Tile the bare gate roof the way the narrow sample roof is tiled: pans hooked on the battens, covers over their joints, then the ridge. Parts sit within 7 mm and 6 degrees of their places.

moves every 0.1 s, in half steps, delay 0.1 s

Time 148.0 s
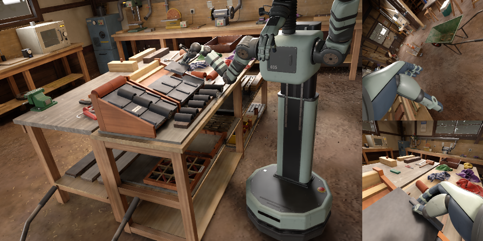C527 R484629723434572521526496597006t514527605i516546605m503545606r488542603e558649670 L564569483500600500566499575081t513510603i518411604m503411605r489410602e645529519

R504508514506500500500i500481490r502492496
R502518514506500500500
R498524510
R496528502500498500500
R494528498
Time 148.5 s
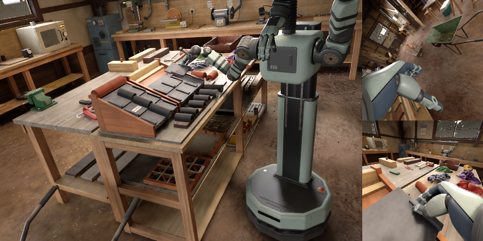C527 R484634726434572524526492596006t514526605i517546605m503545606r488542603e566646675 L564569483500600500566499575081t513510603i518411604m503411605r489410602e645529519

R494520494498500502500
R494512492496500502500
R496504494496502496500
R498498496496504488500
R500496498497506482500
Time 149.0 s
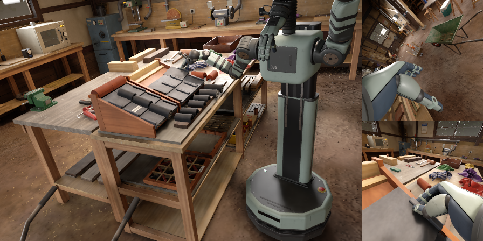C527 R482639725435573523525493596006t514527605i517546605m503545606r488542603e568644677 L564569483500600501566499575081t513510603i518411604m503411605r489410602e645529519

R498496498499506480500
R498496498499508478500
R498498500499508478500
R498498500499508478500
R498498500499506478500
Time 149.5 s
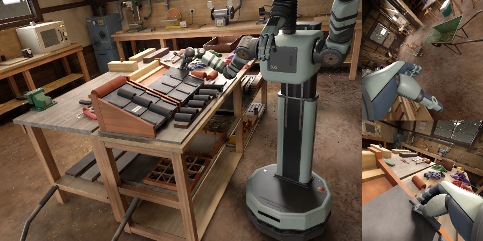C527 R481639724451584525530489595006t514528605i517547605m503545606r488543603e559642677 L564569483500600501566499575081t513510603i518411604m503411605r489410602e645529519

R500502500498502488500t503539477i499479489m501486491
R502508502496498500500
R504512504496494506500
R506510504496492510500
R508508500496494508500
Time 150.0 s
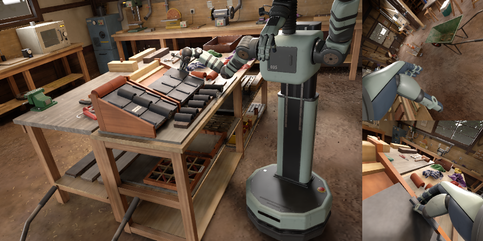C527 R481641725457587523529489595005t515528604i517547605m503545606r488542603e556642676 L564569483500600500566499575081t513510603i518411604m503411605r489410602e645529519

R510504498
R510502496500498500500
R510500496
Rt501538478i499477488
hold
